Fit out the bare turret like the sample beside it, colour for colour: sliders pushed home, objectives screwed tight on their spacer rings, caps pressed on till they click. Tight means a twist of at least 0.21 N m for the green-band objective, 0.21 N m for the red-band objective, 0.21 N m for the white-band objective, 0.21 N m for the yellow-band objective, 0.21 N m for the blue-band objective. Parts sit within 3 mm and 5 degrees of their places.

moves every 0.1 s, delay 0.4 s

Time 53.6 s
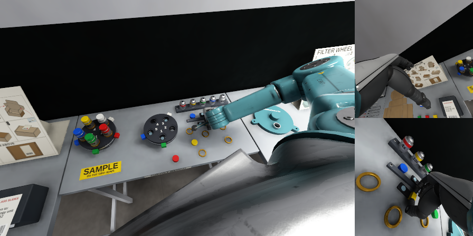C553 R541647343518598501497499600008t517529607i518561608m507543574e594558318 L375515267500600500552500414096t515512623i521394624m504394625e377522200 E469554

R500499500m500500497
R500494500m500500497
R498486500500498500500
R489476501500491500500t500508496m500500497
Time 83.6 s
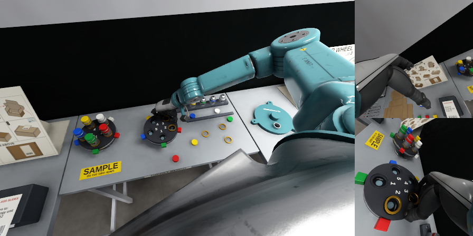C553 R489630337500600500405500531026t516519606i516575608m506544572e576548330 L375515267500600500552500415096t515512623i521394624m504394625e377522201 E469554

R545492491499486500500
R551502489499484500500e542493478
R552509489500483500500e543504473
R553514489500483499500e539509471
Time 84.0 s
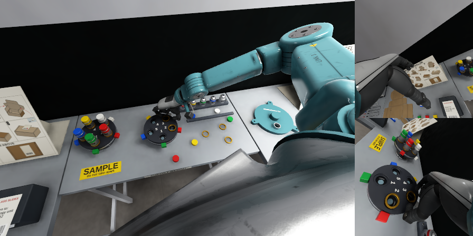C553 R491625336500600500404500529029t516516607i516578608m506543574e580545329 L375515267500600500552500414096t515512623i521394624m504394625e377522200 E469554

R552519489500484499500e531506474
R548523489499485500500
R538526492499487500500
R528526495500490500500
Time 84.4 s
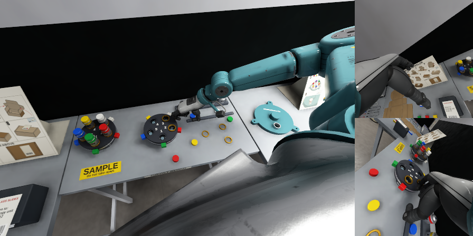C553 R515626332499600500400499503030t516516607i516578608m506544574e597541320 L375515267500600500552500414096t515512623i521394624m504394625e377522200 E469554

R517521497
R508514499500498499500
R502508499500499499500
R500504500
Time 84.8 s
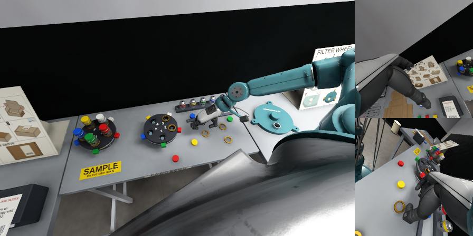C553 R533636328499600499401499483030t516516607i516578608m506544574e607544311 L375515267500600500552500414096t515512623i521394624m504394625e377522201 E469554

hold
hold
hold
hold
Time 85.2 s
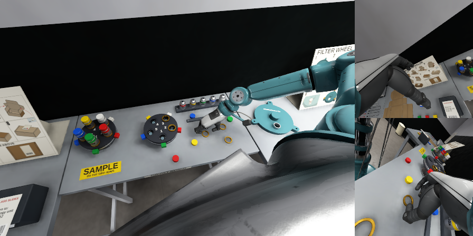C553 R537641327500600500402500480030t516516607i516578608m506544574e607546311 L375515267500600500552500415096t515512623i521394624m504394625e377522201 E469554

hold
R500508501500499500500
R500515501t500505499i500498500
R500518501t500507499i500496500
R500516501i500495499
R500510500501500500500i500495500
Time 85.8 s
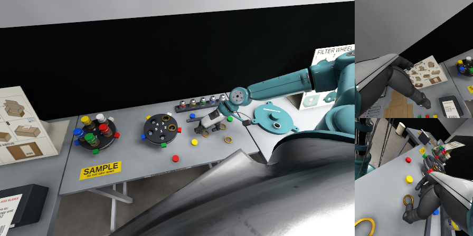C553 R537642327500600500402500480030t516516607i516578608m506544574e607546311 L375515267500600500552500414096t515512623i521394624m504394625e377522201 E469554

Ri501495500
Ri500495500
Rt500496500i501495500
Rt500497500i500500501
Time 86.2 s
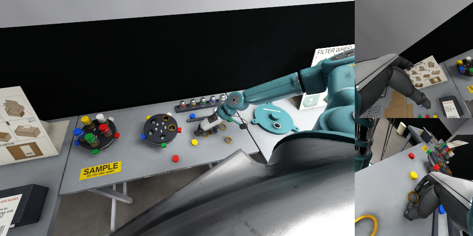C553 R536649327500600500402500479021t516522606i516573608m506544574e604549314 L375515267500600500552500415096t515512623i521394624m504394625e377522200 E469554

Rt500503499i500498499m500500499
Rt501508498i501495498m500500497
R500501500t501510498i501492497
Rm500500497
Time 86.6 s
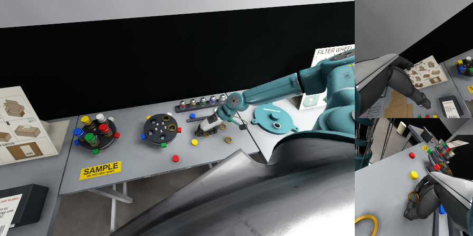C553 R536649327500600500402500479019t516522606i517569607m506544574e604549314 L375515267500600500552500414096t515512623i521394624m504394625e377522201 E469554

Ri501491497m500500497
Rt501509498m500500497
Rm500500497
R500500500
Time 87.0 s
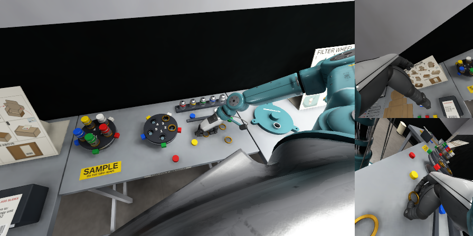C553 R537649327500600500402500479018t517523606i517568607m506544572e604549314 L375515267500600500552500415096t515512623i521394624m504394625e377522201 E469554

R500495500m500500497
R499488500
R495475499m500500497
R488464498
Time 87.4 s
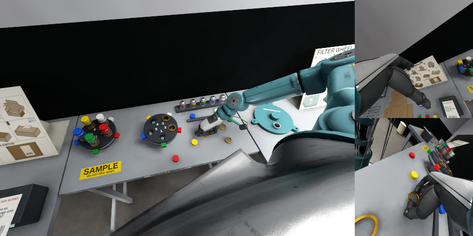C553 R537649328500600500402500479018t517523607i517568608m507544568e604549314 L375515267500600500552500415096t515512623i521394624m504394625e377522201 E469554

R477462497
R466465496t500509496m500501498e492490509
R457472495
R453479494
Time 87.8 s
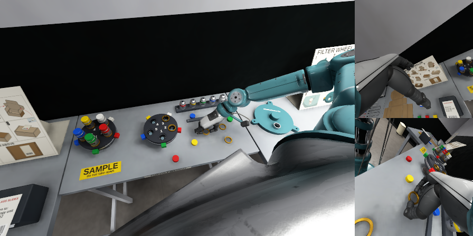C553 R535641327500600500402500479018t517523607i517568608m507544565e606547312 L375515267500600500552500415096t515512623i521394624m504394625e377522200 E469554

R450486493499500501500
R449490493e460495527
R449494493e454496526
R449497493
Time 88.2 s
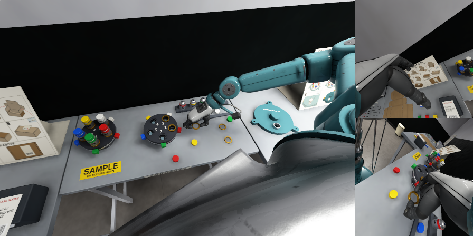C553 R522628326500600501402500479018t517523607i517568608m507545563e603543315 L375516267500600500552500414096t515512623i521394624m504394625e377522201 E469554

R449500493
R450502493
R457504494
R467506496
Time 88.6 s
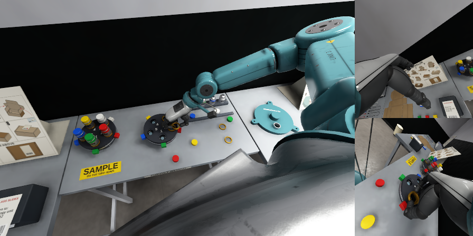C553 R498624322500600500402500479018t517523607i517568608m507545562e586541327 L375515267500600500552500415096t515512623i521394624m504394625e377522201 E469554

R480506497
R489505499
R495504500t498506497i501494497
R498503500t498503498i501496498
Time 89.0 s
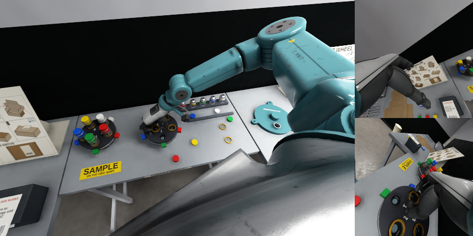C553 R478625320500600500402500479018t517523607i517568608m507545562e566543333 L375515267500600500552500415096t515512623i521394624m504394625e377522201 E469554

hold
Rm500500501
hold
hold
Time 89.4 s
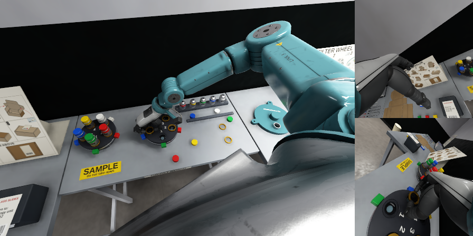C553 R473627319500600500402500479018t517524607i517569608m507545562e560545333 L375515267500600500552500414096t515512623i521394624m504394625e377522201 E469554

hold
R500503500
R500506501500500499500
R500507501
R500505500t500502499i500496499
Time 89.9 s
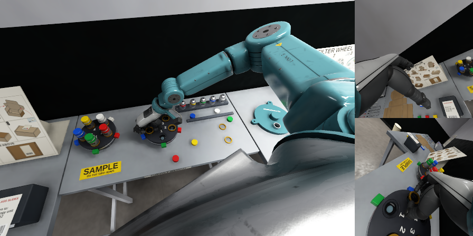C553 R473627319499600500402499479018t516524607i517569608m507545563e560546333 L375515267500600500552500414096t515512623i521394624m504394625e377522201 E469554

Rt500501500i500499500
R500501500t500499500i500501500
Rt500498500
Rt500497500i500503500
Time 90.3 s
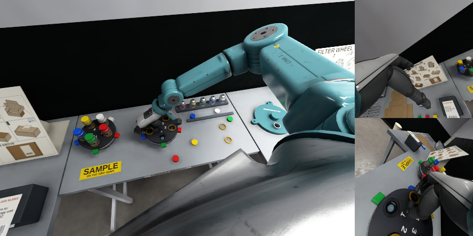C553 R473629319500600500402500479018t516524607i517569608m507545563e559547333 L375515267500600500552500415096t515512623i521394624m504394625e377522201 E469554

Rt500497500i500503500
Rt499497500i499504500
Ri499504500
hold
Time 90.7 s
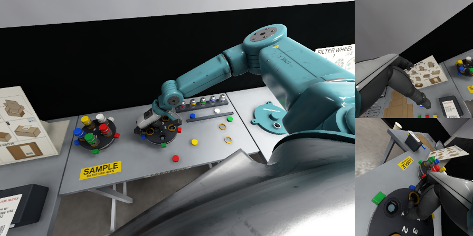C553 R473630319500600500402500479020t516523607i517570608m507545563e559547333 L375515267500600500552500415096t515512623i521394624m504394625e377522201 E469554

Rt500498500i500505500m500500501
R500495500t501497501i500504500m500499505
R503488500t501497500m500498507e504490501
R515482503500501500500m500499507e517484500
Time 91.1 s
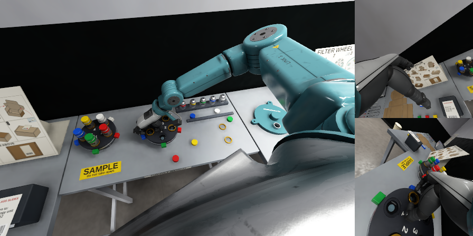C553 R473630319500600500402500479025t515519607i516574608m507545563e559547333 L375515267500600500552500415096t515512623i521394624m504394625e377522201 E469554

R530481507500502500500m500500506
R544489509500502500500i500499500
R551498510500503500500
R553504511500503499500
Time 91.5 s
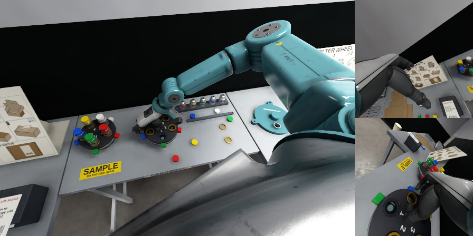C553 R474626319500600500402500479029t516517607i516578608m507543569e560545333 L375515267500600500552500415096t515512623i521394624m504394625e377522201 E469554

R553507511500503499500m500500501
R553509511499503500500
R553511511499503500500
R553512512500503499500e535500474
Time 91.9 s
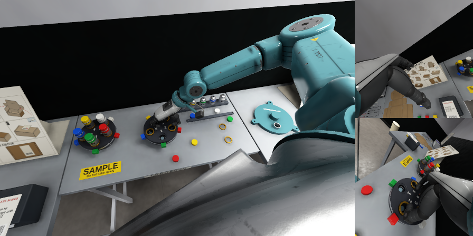C553 R493622324500600500401500483029t516516607i516578608m506544574e578541330 L375515267500600500552500414096t515512623i521394624m504394625e377522201 E469554

R553513512500503499500
R552513512500503500500
R552515511500503500500
R551516512500502499500
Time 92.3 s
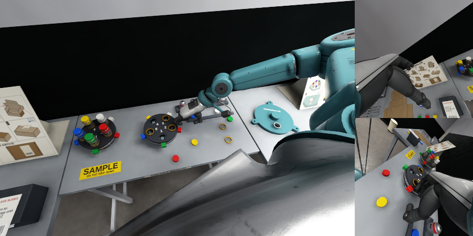C553 R514626328499600500401499487029t516516607i516578608m506544574e598542319 L375515267500600500552500414096t515512623i521394624m504394625e377522201 E469554

R550517511500502499500
R544516510501502500500
R536514508501502500500
R524511506
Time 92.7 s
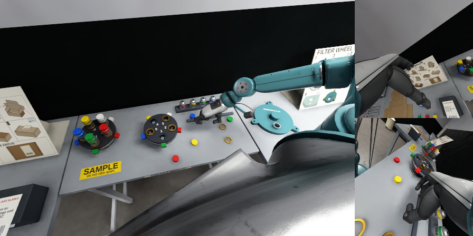C553 R539633333500600499400500493029t516516607i516578608m506544574e610543308 L375516267500600500552500414096t515512623i521394624m504394625e377522200 E469554

R513508503500501499500
R506506501
hold
R501502500
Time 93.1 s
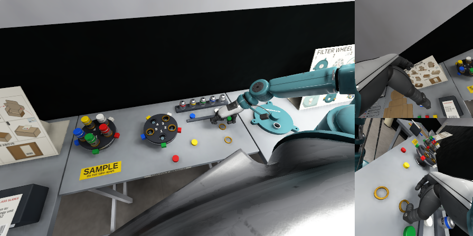C553 R555638337499600500400499496029t516516607i516578608m506544574e615543303 L375516267500600500552500414096t515512623i521394624m504394625e377522200 E469554

R500501500
hold
hold
hold
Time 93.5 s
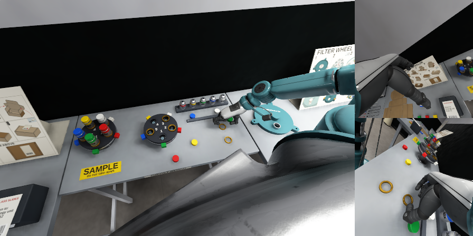C553 R559641338500600500400500497029t516516607i516578608m506544574e615543303 L375516267500600500552500415096t515512623i521394624m504394625e377522200 E469554

R500507500
R500514500t500502500i500497500
R500518500t500505500i500495500
R500517500i500495500
R500510500t501505500i501495500
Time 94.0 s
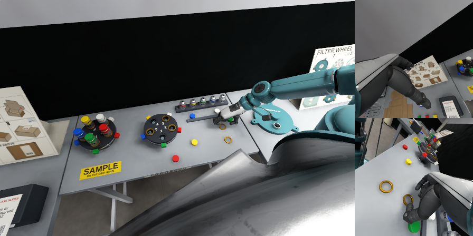C553 R559642338500600500400500497029t516516607i516578608m506544574e614543303 L375516267500600500552500414096t515512623i521394624m504394625e377522201 E469554

R500503500i501495500
Ri501495500
Ri500495500
Rt500498500i499500500
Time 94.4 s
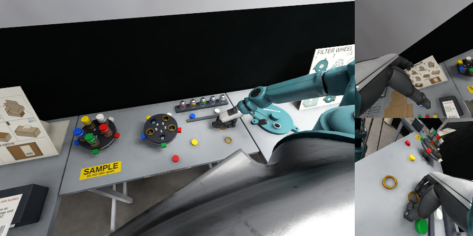C553 R559649338500600500400500496023t516520607i517573608m506544574e611545306 L375516267500600500552500414096t515512623i521394624m504394625e377522200 E469554

Rt500502499i500498499m500500499
Rt500506498i501495498m500500497
Rt500509497i501493497
Rm500500497
Rt501509497i502491497m500500497
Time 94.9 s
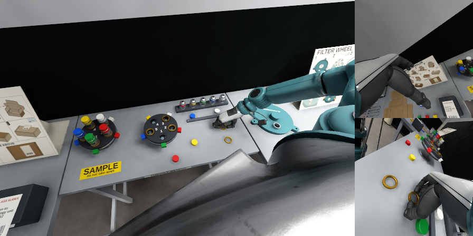C553 R559649338500600500400500497019t517521607i517568608m506544574e611546307 L375516267500600500552500414096t515512623i521394624m504394625e377522201 E469554

Rm500500497
Rm500500497
R500500500
R500495500i501490496m500500497
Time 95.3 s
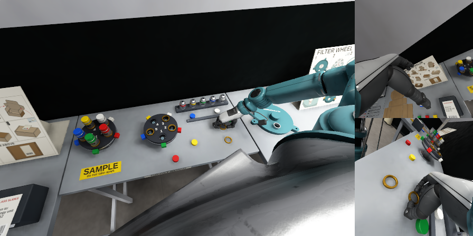C553 R559649338500600500400500497018t517523607i517568607m507544571e611546307 L375516267500600500552500415096t515512623i521394624m504394625e377522200 E469554

R497489500
R484482500500503501500m500500497
R469478499500506501500
R457477498500507500500
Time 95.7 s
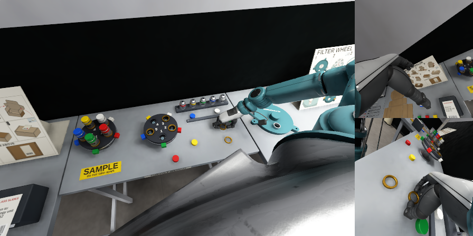C553 R559648338500600500400500496018t517524607i518568608m507544568e611546307 L375516267500600500552500415096t515512623i521394624m504394625e377522200 E469554

R451478498500508500500m500501498
R449480498499509500500
R449482498499510501500
R448483498500510501500
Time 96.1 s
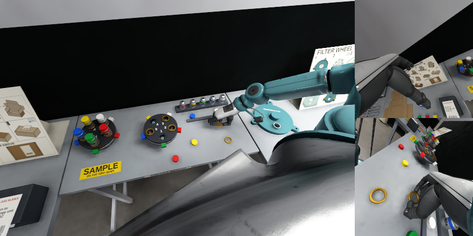C553 R550641337500600500400500502018t518523607i517568608m507544564e613544305 L375515267500600500552500415096t515512623i521394624m504394625e377522201 E469554

R448483497500510500500
R448484497500510500500
R448486498500510500500
R447488498500510501500
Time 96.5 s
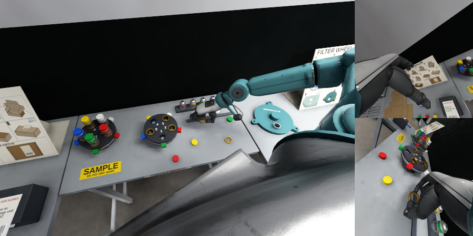C553 R528632336500600500401500515018t518523607i517568608m507545563e608544311 L375516267500600500552500415096t515512623i521394624m504394625e377522201 E469554

R447489498500510501500
R447491498500510501500
R448494498500509500500
R454500498500508500500e456510513
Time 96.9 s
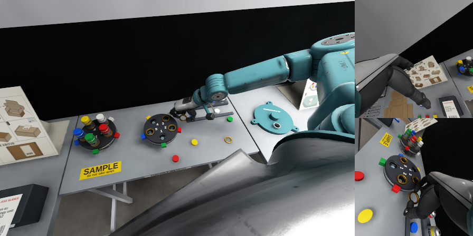C553 R506626335500600500404500529018t518523607i517568608m507545563e595546321 L375515267500600500552500415096t515512623i521394624m504394625e377522201 E469554

R463505498500507501500e463509508
R478508499e477509503
R490508500501502500500
R497506500
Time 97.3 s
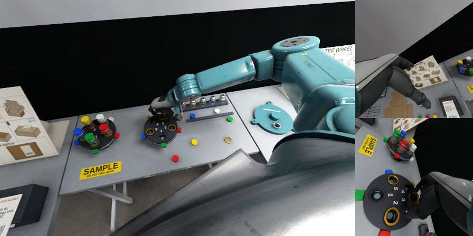C553 R483623334500600499409500541018t518523607i517568608m507545563e577551329 L375516267500600500552500415096t515512623i521394624m504394625e377522201 E469554

R499504500
hold
hold
hold
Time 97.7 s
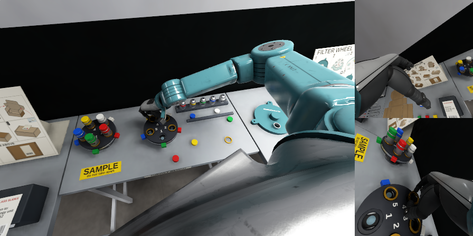C553 R474626334500600500412500547018t518523607i517568608m507545563e565554331 L375515267500600500552500414096t515512623i521394624m504394625e377522201 E469554

hold
Rt499508497
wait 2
R500504501
R500508501
